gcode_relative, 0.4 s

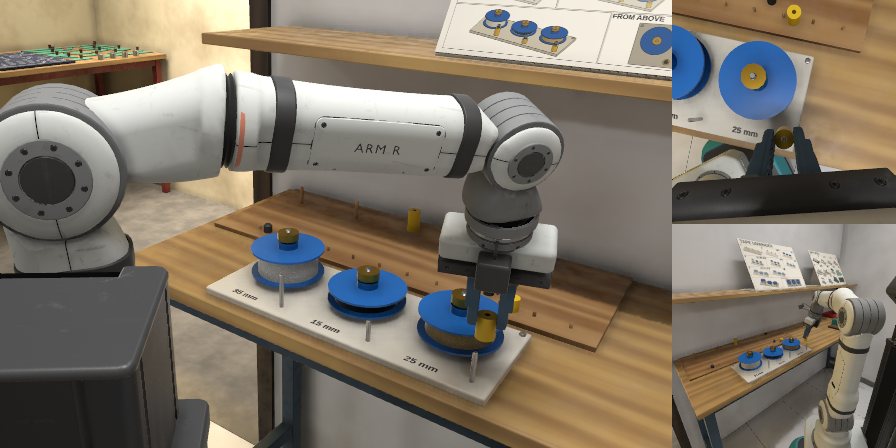R 182 -354 88, 28 -11 -95, -38 -93 0, 21. Base. Camera -397 -123 438, 92 -9 -38, -9 -100 3

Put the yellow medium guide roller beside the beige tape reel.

G91 G1 X-8.0 Y10.0 Z-9.6 A0.0 B-0.2 C1.8 S9.9
